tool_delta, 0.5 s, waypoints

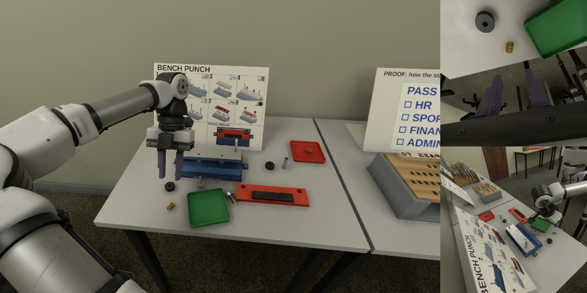R -131 403 367, -8 88 -47, 99 1 -15, 33. Base. Head 5 40. Camera 515, 0 64 77, 100 0 0

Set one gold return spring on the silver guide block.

R503498557517493530500 B500500500 E500500
